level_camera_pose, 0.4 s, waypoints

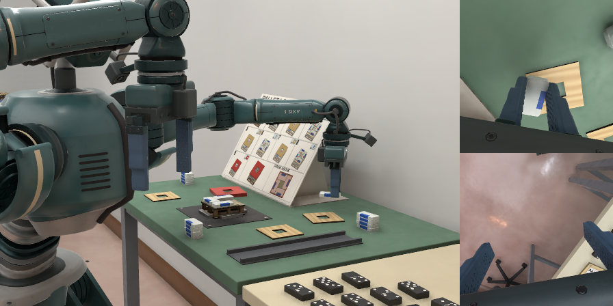R -90 184 858, 0 100 0, 39 0 92, 110. L 268 393 1598, 1 100 0, -25 0 -97, 25. Base. Camera 456, 0 18 98, 100 0 0
R477546465500600500539500592110 L567598650501600500475500403025 B500500500

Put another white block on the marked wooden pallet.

L543595652500600500553500415016 B500500499
